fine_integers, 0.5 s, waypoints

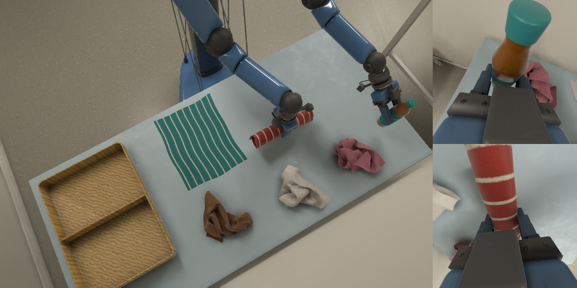R 622 -30 94, 0 0 -100, -100 0 0, 52. L 798 349 142, 79 11 -60, 19 -98 8, 52. Base. Camera 934 -429 1318, -29 11 -95, 48 88 -4
62189,-3036,9415,22215,-22159,35,5186,79786,34883,14178,-27779,-3165,-13952,5179,0,0,0

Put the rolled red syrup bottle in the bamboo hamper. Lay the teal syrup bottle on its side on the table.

60143,-8587,11293,22222,-22168,37,4199,72588,31684,14034,-29148,-7264,-11189,4201,16,17,-6
